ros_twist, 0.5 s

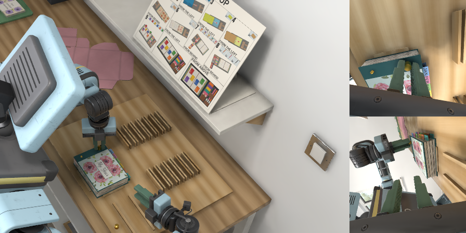R 451 -211 114, -17 97 -15, 0 -15 -99, 24. L 456 54 64, 1 0 -100, 90 -43 1, 13. Base. Camera -64 -922 1380, 45 53 -72, 82 -57 10

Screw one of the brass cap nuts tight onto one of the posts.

right_twist: {linear: {x: 0.000, y: 0.000, z: 0.000}, angular: {x: 0.00, y: 0.00, z: 0.00}}
right_gripper: {position: 0.024}
left_twist: {linear: {x: 0.001, y: 0.000, z: 0.000}, angular: {x: 0.01, y: 0.02, z: -1.96}}
left_gripper: {position: 0.008}
cmd_vel: {linear: {x: 0.000, y: 0.000}, angular: {z: 0.000}}
